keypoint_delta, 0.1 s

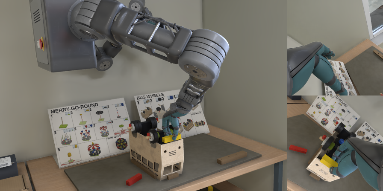R 90 393 1127, 0 100 4, -53 -4 85, 14, tips 15 32 124, 23 62 125, 7 61 125, -10 42 56. L 79 37 1456, 0 100 0, -89 0 -45, 96, tips 15 12 123, 21 -106 124, 4 -106 125, -13 -107 122. Base. Camera 589, -1 19 98, 100 6 0

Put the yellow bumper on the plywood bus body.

R500502500492500511506500488t501511497i500496499m499494497r500500500 L500500500 B500500500
